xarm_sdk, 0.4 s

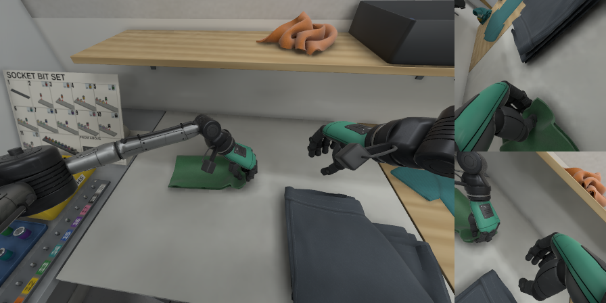R 441 -152 984, 16 6 -99, 93 34 17, 32, tips 15 23 125, 21 70 125, 4 71 125, -13 71 122, -27 72 110. L 500 26 815, 9 7 -99, -5 100 7, 0, tips 17 -45 120, 21 -59 124, 3 -59 124, -12 -56 122, -28 -58 109. Base. Head 8 38. Camera 140 12 1295, 70 11 -71, 14 -99 -2
right.set_servo_cartesian([441.0, -151.6, 984.2, 170.4, 0.1, 110.2])
right.set_gripper_position(287)
right.move_thumb(14.7, 23.1, 124.5)
right.move_index(20.7, 70.4, 125.2)
right.move_middle(4.0, 70.6, 125.4)
right.move_ring(-12.5, 70.7, 121.6)
right.move_little(-27.1, 72.3, 109.5)
left.set_servo_cartesian([500.3, 26.5, 815.4, 176.0, 5.3, -177.3])
left.set_gripper_position(0)
left.move_thumb(16.8, -44.6, 120.3)
left.move_index(21.3, -59.3, 124.4)
left.move_middle(3.5, -59.1, 124.2)
left.move_ring(-12.1, -56.3, 121.9)
left.move_little(-28.0, -57.5, 109.1)
base.move(0.0, 0.0, 0.0)
head.move(8.0, 38.0)

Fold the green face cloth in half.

right.set_servo_cartesian([441.5, -151.3, 984.1, 170.5, 0.1, 110.2])
right.set_gripper_position(284)
right.move_thumb(14.8, 23.2, 123.7)
right.move_index(20.6, 69.7, 125.2)
right.move_middle(4.0, 70.5, 124.7)
right.move_ring(-12.5, 70.6, 121.6)
right.move_little(-27.1, 72.4, 109.5)
left.set_servo_cartesian([499.1, 29.7, 810.1, 175.7, 5.0, -177.4])
left.move_thumb(20.1, -69.6, 106.4)
left.move_index(19.9, -38.7, 116.5)
left.move_middle(4.7, -48.6, 120.4)
left.move_ring(-12.1, -53.4, 121.9)
left.move_little(-28.0, -55.4, 109.1)
